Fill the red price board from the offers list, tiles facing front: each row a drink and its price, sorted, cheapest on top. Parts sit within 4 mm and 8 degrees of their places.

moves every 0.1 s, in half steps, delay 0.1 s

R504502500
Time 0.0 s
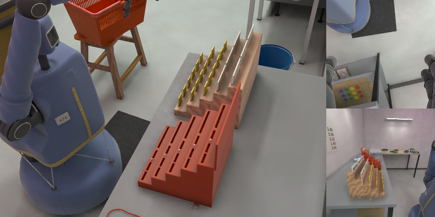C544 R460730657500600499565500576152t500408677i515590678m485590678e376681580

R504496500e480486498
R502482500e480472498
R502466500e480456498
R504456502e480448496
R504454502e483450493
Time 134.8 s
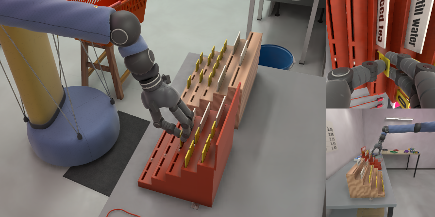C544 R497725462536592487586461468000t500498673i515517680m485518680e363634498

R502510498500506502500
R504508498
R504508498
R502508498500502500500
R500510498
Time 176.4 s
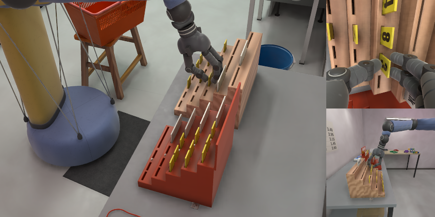C544 R523732533535593487587463468012t500491675i515526679m485526679e395630507

Ri500494501m500494501
Ri500493500m500493500
Rt500503500i500492499m500492499
Ri500491498m500491498
Rt500504500
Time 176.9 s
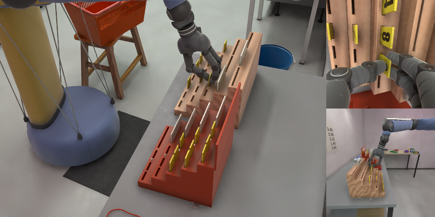C544 R523731533535593487587463468000t500498671i515519680m485519680e395630507

hold
Rt500505499
Rt500505498
hold
hold
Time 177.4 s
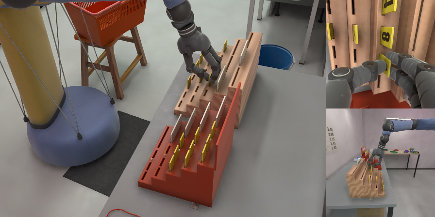C544 R523731533535593487587463468000t500499672i515519680m485519680e395630507

R502502496
R500494496
R500476498
R498460498
R490450495
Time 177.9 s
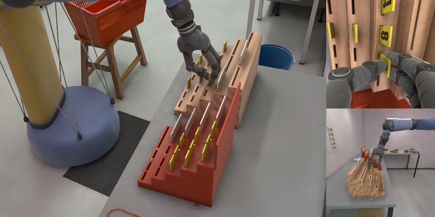C544 R523728533535593487587463468000t500499672i515519680m485519680e394628507

R481450490
R464466471e447486484
R452482450e430496478
R442502427500500500500e412512473
R443512413e410518475
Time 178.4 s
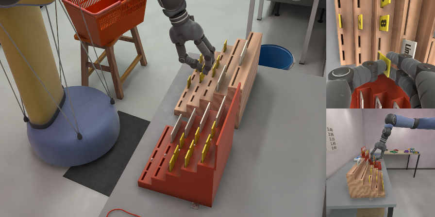C544 R514717525535593487587462468000t500499672i515519680m485519680e381627502

R445518405
R448518404
R448518402
R448516402
R448516402498500500500e425518490
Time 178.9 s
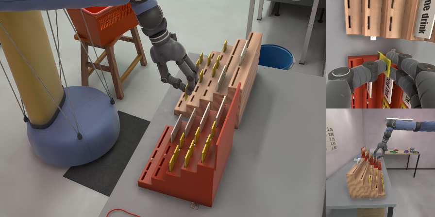C544 R499721501535593488587462468000t500499672i515519680m485519680e362633498

R448518402e426516492
R450518402e430514494
R451518404
R463520413
R474528428
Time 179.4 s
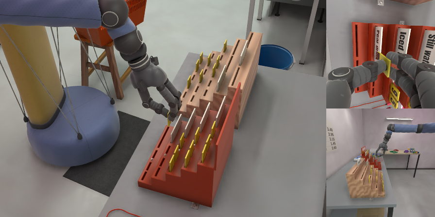C544 R486724476536592487587462468000t500499672i515519680m485519680e349637497

R494536451
R507542468
R513542483
R517538491
R512528495
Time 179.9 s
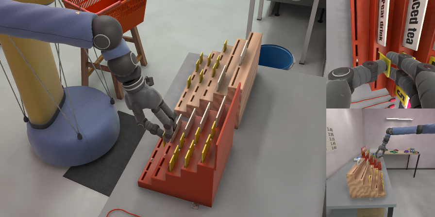C544 R485733466536593487587462468000t500499672i515519680m485519680e351638497

R508518497
hold
hold
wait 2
R502506498
R502510498502500500500
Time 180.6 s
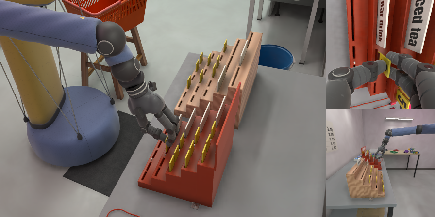C544 R486735466536592487587462468000t500499672i515519680m485519680e352639497

R502514498502498500500
R502514498
R502516498
R502516498
R500516498
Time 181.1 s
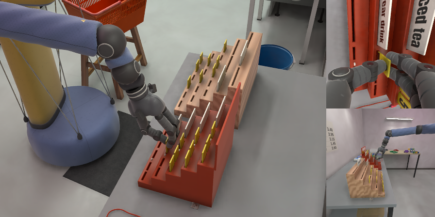C544 R486738466536593488587462469000t500499672i515519680m485519680e353639497

R500514498
R502516500
R502516500
R502516498
R502514498
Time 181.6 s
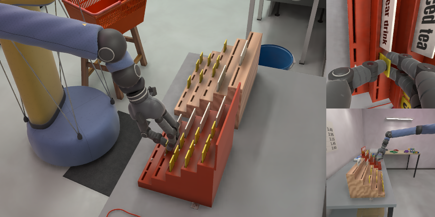C544 R486741466536593488587462468000t500499672i515519680m485519680e353640497

hold
hold
Rt500499500i500498499m500498499
Rt500490505i500506500m500506500
Rt500486507i500505499m500505499
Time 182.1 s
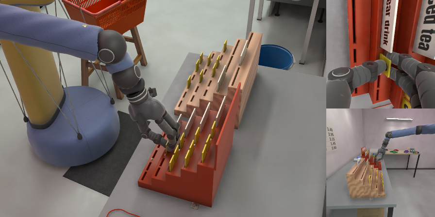C544 R486741466536592488587462469001t500497673i515521680m485520680e353640497

Rt500485506i500505499m500506499
Rt500497501i500505499m500505499
Rt500503498i500503499m500503499
Rt500505497
Rt500503498
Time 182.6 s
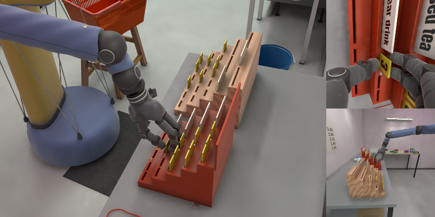C544 R486742466536593488587462469016t500488677i515527679m485527678e353640497

Rt500502499
hold
hold
R502498498
R502490498
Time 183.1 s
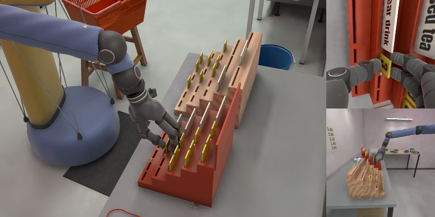C544 R486741466536593488587462469014t500490676i515527678m485527678e353640497

R502474498
R500462500
R499454510
R502454524
R510464549e482488501
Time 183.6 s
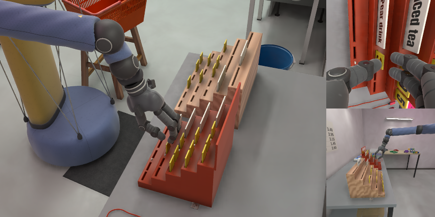C544 R486731468536592488587462468014t500490676i515527678m485527678e351639497

R520478572e494490500
R535488591e508490501
R544496602e524490502
R550496604e534486503
R552496604e542484505
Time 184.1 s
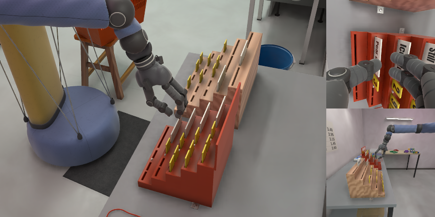C544 R494726492536592487587462469014t500490676i515527678m485527678e358635498

R554496605e550478508
R554496605
R554492605
R552496602
R552496604e567478517
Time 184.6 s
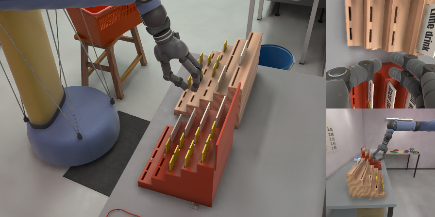C544 R507724520536592487587462468014t500490676i515527678m485527678e375630501

R552496602
R554496603
R552498602e576482528
R552496604e578476532
R552494602e579478536
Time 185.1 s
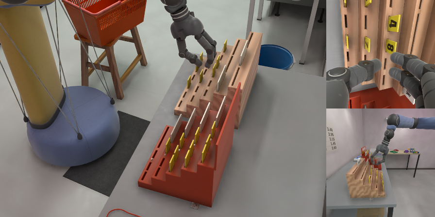C544 R521722548536593487587462468014t500490676i515527678m485527678e397625508

R552496602e581480541
R554496601502502500500e581480545
R558498597e584480551
R561502591500500500500
R555512571
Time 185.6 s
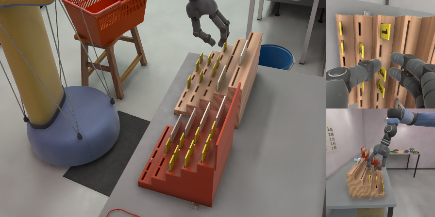C544 R535720574535593487587462468014t500490676i515527678m485527678e421621522

R544524548
R526538522
R513546507
R506546498e502508500
R504540498e498504498
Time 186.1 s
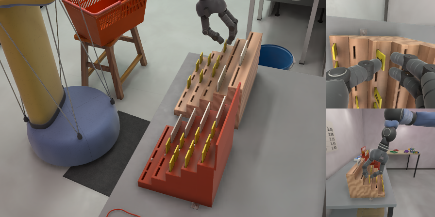C544 R541729581535593487587462468014t500490676i515527678m485527678e429624527

R502526498e496508496
R500518498e496508496
Re494500496
hold
hold
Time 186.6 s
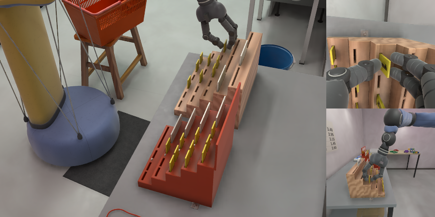C544 R541732581536593487587462468014t500490676i515527678m485527678e430626527

hold
Rt500510494i500493500m500493500
Ri500495501m500495501
Ri500494501m500495501
Ri500493500m500493500
Rt500502499i500492499m500492499
Rt500503500i500492499m500492499
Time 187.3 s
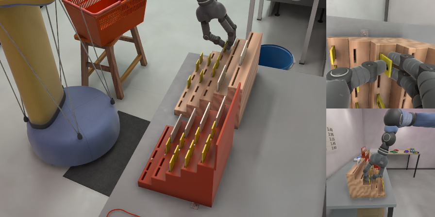C544 R541732581536593487587462468000t500499670i515520680m485520679e430626527

Rt500503501i500492499m500491499
Rt500504501m500491498
Rt500505500i500493498m500489496
Rt500505498m500488496
Rt500505496
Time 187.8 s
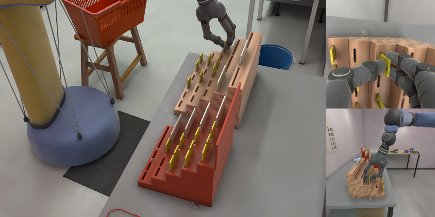C544 R541731581536592487587462468000t500499673i515519681m485518680e429626527

hold
hold
R502504498
R500496498
R500476498
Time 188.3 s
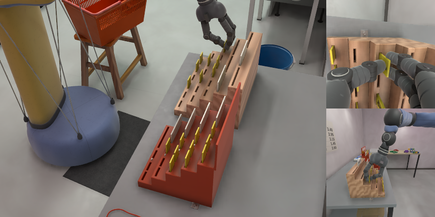C544 R541731581536593487587462468000t500498672i515518680m485517680e429626527

R498458498
R490448495
R481450488e471464486
R467462467
R454478444
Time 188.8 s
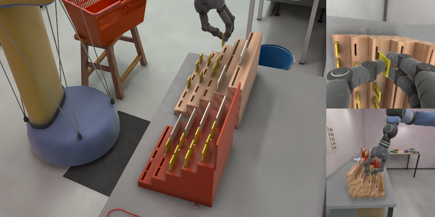C544 R539720581536592487587462468000t500497672i515518680m485516680e426621525

R446498419
R448506404e410506447
R448512396e406508448
R450510394e405512452
R450512394e407516456
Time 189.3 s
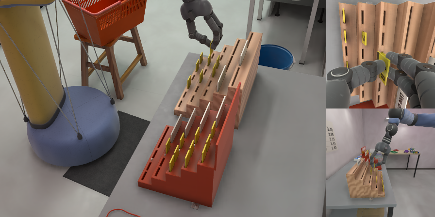C544 R524718558536592487587462468000t500497672i515518680m485516680e402622511

R452512394e407518460
R454512394e409518465
R454512392e404522466
R454510392e406522470
R452512392e410522475
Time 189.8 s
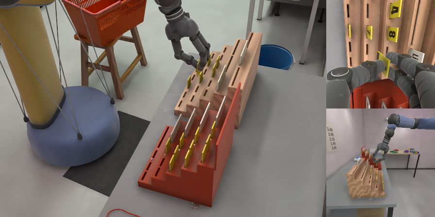C544 R511720530536593487587462468000t500497672i515518680m485516680e380628502

R452512394e413520479
R452512394e413520481
R452512394e417516485
R452512394498502500500
R452512394
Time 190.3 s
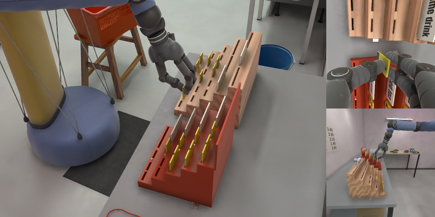C544 R498722503536593487587462468000t500497672i515518680m485516680e361633498

R452510394
R452512392
R454512394
R454512394
R456512394
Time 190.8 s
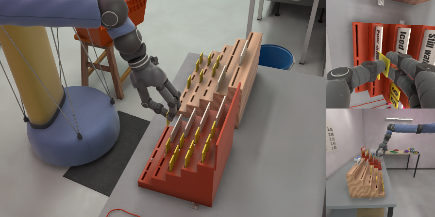C544 R485723475536592487587462468000t500497672i515518680m485516680e348638497

R465518407e460506501
R478524422
R496532446498500500500
R509540467
R515542483
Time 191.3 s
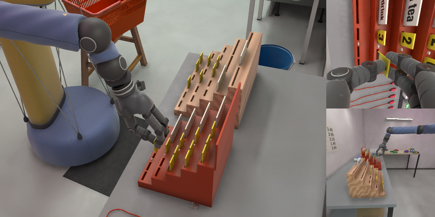C544 R479729455536592487587462468000t500497672i515518680m485516680e347638497

R515538491
R512528495
R508518499
hold
hold
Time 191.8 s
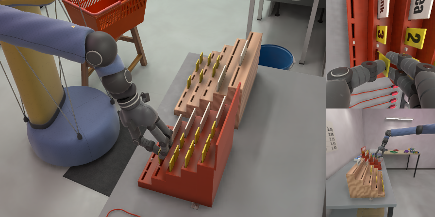C544 R482735454536592486587462468000t500497672i515518680m485516680e350639497

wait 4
R504504500
hold
hold
hold
R502504498500498500500
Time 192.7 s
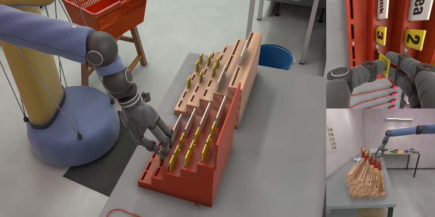C544 R482735454536592486587461468000t500497672i515518680m485516680e350639497

R502506496500496500500
R502508496500494500500
R502510496500492500500
hold
R500508498500496500500
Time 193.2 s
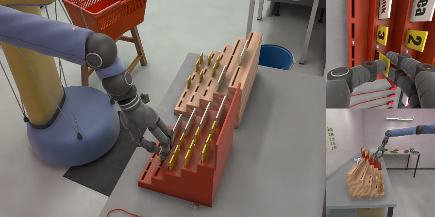C544 R482736453537592488588461472000t500497672i515518680m485516680e351639497

R500508500
R502512498
R502514498
R502514498
R502514498
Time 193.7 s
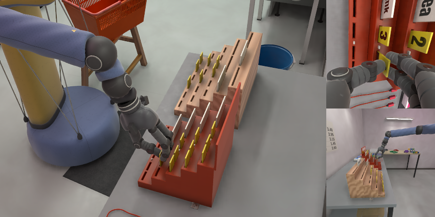C544 R482738453537592488588461473000t500497672i515518680m485516680e351640497

R502516498
R502516500
R502516500
R502514498
R502510498
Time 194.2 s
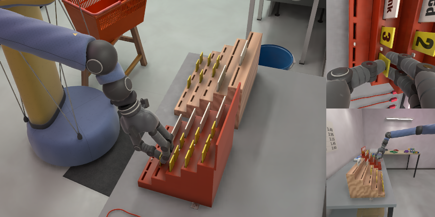C544 R482741454537592488588461473000t500498672i515518680m485516680e351640497

hold
hold
Rt500489505i500507500m500506500
Rt500484507i500506499m500505499
Rt500483507m500505499
Rt500493502i500505499m500506499
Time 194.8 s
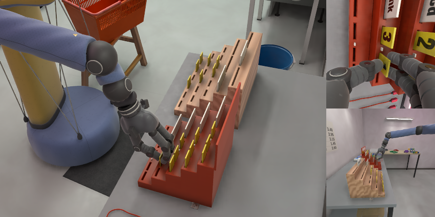C544 R482741454537592488588461473013t500486677i515523680m485520679e351640497

Rt500504498i500503499m500506499
Rt500507497
Rt500507498
hold
hold
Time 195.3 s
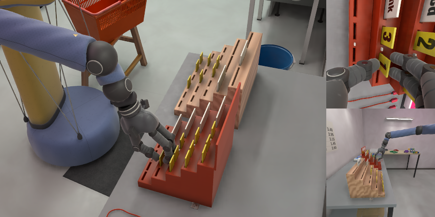C544 R482741454537592488588461473015t500489676i515526679m485526678e351640497

R502498498
R502490498
R502476498
R500462502
R499454510
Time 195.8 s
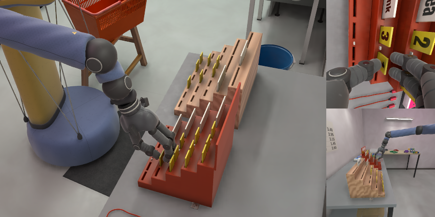C544 R482737453537592488588461473014t500490676i515526679m485527678e350640497

R498456524
R500472548500502502500e470490502
R504490571
R515502591
R522510600
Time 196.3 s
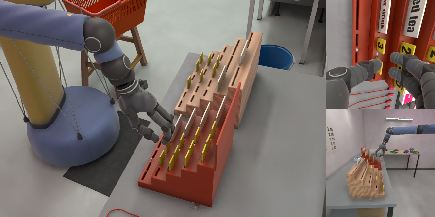C544 R482728466537592487588461473014t500490676i515526679m485527678e346638497

R530510603
R532514603502500500500
R532514603502502500500
R532512603e522490502
R532512605e528488502
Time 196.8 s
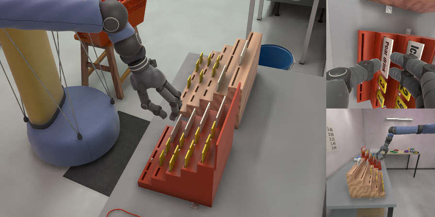C544 R488730490537592487588461472014t500490676i515526679m485527678e351638497

R532510603502500500500e530490502
R530512603e540488505
R530514601
R532512603502502500500
R530512603
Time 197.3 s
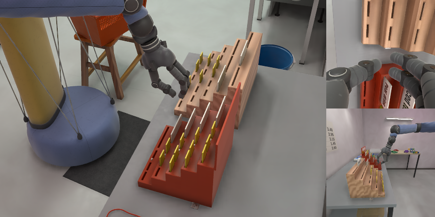C544 R496733520536592487588461471014t500490676i515526679m485527678e367634499

R532512603
R530514601502500502500e563484515
R530512601e571480520
R532512603e570482522
R532512603502502500500e570486524
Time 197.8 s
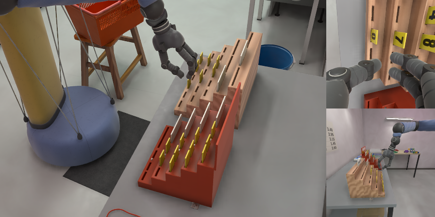C544 R504735548535593487588462470014t500490676i515526679m485527678e388630504

R530514601e574490528
R530512601e578492532
R532512599e579492536
R536512597e583488543
R539516589502502500500e583490547
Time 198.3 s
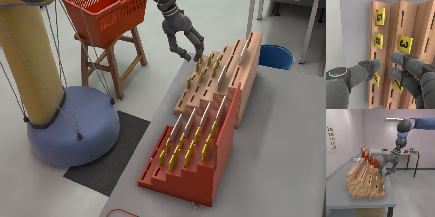C544 R511737575535593487587462469014t500490676i515526679m485527678e411628514

R539524569
R534534547
R522542524
R511548509
R504546498
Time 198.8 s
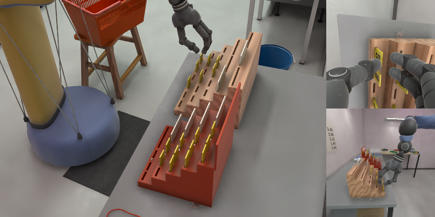C544 R519744589535593487587463467014t500490676i515526679m485527678e424631522

R500542498e502510500
R502528498
R502516498
R500510498
hold
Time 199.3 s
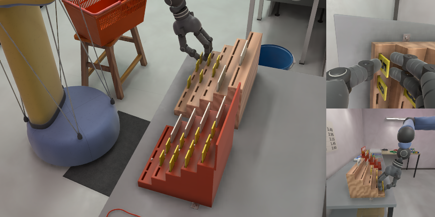C544 R519751589535593487587462468014t500490676i515526679m485527678e425634522

hold
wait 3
R500504496
hold
R500504496
hold
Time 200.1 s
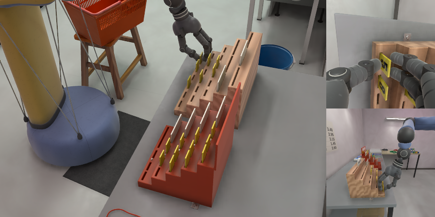C544 R519751589535593487587462468014t500490676i515526679m485527678e424634522

hold
Rt500510494i500493500m500494501
Ri500494501m500495501
Ri500494501m500494501
Rt500503498i500493499m500493499
Rt500503499i500492499m500492499
Ri500491498m500492499
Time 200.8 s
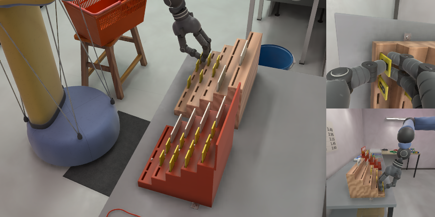C544 R519751589535593487587462468000t500498671i515519679m485520679e424634522

Rt500504499i500491498m500492499
Rt500505499i500489497m500491498
Rt500506498i500488496m500490497
Rt500508497m500488496
hold
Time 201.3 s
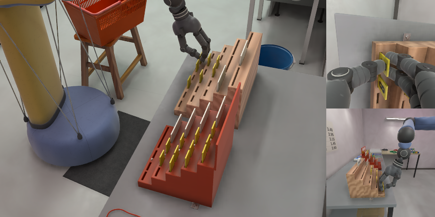C544 R519751589535593487587462468000t500498672i515517680m485518680e424634522

hold
R502502498
R502494498
R500476498
R498460498
R493448493
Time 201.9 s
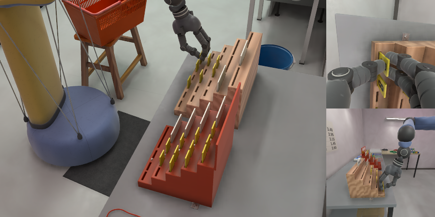C544 R519747589535593487587463468000t500498673i515517680m485518680e423632521

R485446487e471464486
R471458466e452468474
R462470443
R461484417
R464494401
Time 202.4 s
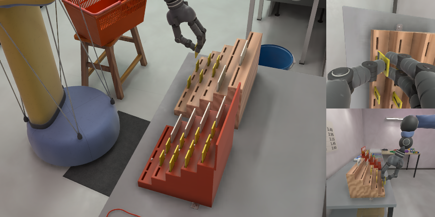C544 R512735581536593487587462468000t500498673i515517680m485518680e409627514

R467496391e398506452
R469496389e399502458
R471496389498500500500e399504462
R471496389e400514466
R471496389e402514470
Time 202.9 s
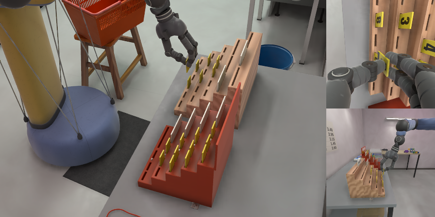C544 R503733553536593487587462468000t500498673i515517680m485518680e385630503

R471496387e404514474
R471496387e407514479
R469496387e411514483
R471498389e415516485
R471496389e417520487
